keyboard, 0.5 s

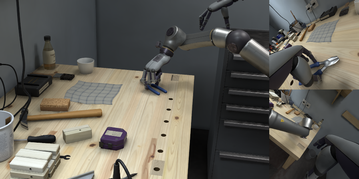R 394 414 1659, 0 100 0, -100 0 10, 106, tips 16 -12 136, 28 115 137, 5 116 138, -18 116 134. L 93 646 1488, -1 100 -2, 74 2 67, 18, tips 17 -21 137, 25 -78 138, 6 -32 78, -11 -28 70. Camera 1563, 1 41 91, 100 -2 0

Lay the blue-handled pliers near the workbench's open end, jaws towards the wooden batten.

L> r1 z8 thumb -3 26 4 index 3 -26 5 middle 0 -1 3 ring 0 0 3
